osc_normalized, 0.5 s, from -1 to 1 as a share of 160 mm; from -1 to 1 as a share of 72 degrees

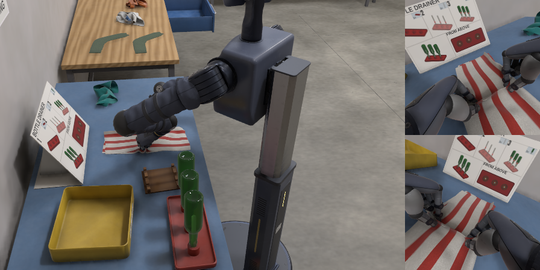R 558 38 15, -26 21 -94, 62 78 0, 0, tips 16 35 125, 17 50 125, 6 44 69, -10 40 61, -21 40 55. L 481 108 16, 24 -25 -94, -73 -69 0, 0, tips 17 -36 125, 17 -51 125, 6 -44 68, -10 -40 61, -21 -39 55. Base. Camera -601 1189 1163, 47 -66 -58, -81 -59 2

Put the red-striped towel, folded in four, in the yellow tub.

[0.001, 0.001, 0.075, 0.000, 0.000, 0.000, 0.99, 0.000, 0.000, 0.000, 0.000, 0.000, 0.000, 0.000, 0.000, -0.024, 0.001, 0.005, -0.022, -0.002, 0.008, -0.013, 0.001, 0.003, 0.076, 0.000, 0.000, 0.000, 1.00, 0.000, 0.000, 0.000, 0.000, 0.000, 0.000, 0.000, -0.001, -0.025, 0.001, -0.005, -0.022, -0.007, -0.007, -0.018, 0.000, 0.000, 0.000]
